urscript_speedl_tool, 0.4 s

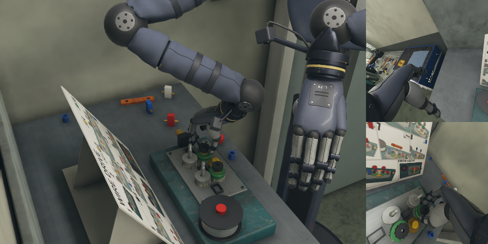R 58 762 862, 1 100 0, -80 1 60, 26, tips 15 26 125, 24 67 126, 6 67 125, -10 40 65, -22 39 58. L 194 501 539, 0 100 0, 26 0 97, 96, tips 15 12 123, 21 -106 124, 4 -106 125, -13 -107 122, -28 -104 102. Camera 1739, 0 62 78, 100 0 0

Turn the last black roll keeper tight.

speedl(in_tool([-0.001, 0.000, -0.001, 0.00, -0.01, -0.47]), a=5) # right
rq_move(234) # right
set_thumb([0.003, 0.018, -0.006]) # right
set_index([0.000, -0.009, -0.003]) # right
set_middle([0.001, -0.007, -0.004]) # right
set_ring([0.000, 0.000, 0.000]) # right
set_little([0.002, 0.000, -0.003]) # right
speedl(in_tool([0.000, 0.000, 0.000, 0.00, 0.00, 0.00]), a=5) # left
rq_move(0) # left
set_thumb([0.000, 0.000, 0.000]) # left
set_index([0.000, 0.000, 0.000]) # left
set_middle([0.000, 0.000, 0.000]) # left
set_ring([0.000, 0.000, 0.000]) # left
set_little([0.000, 0.000, 0.000]) # left
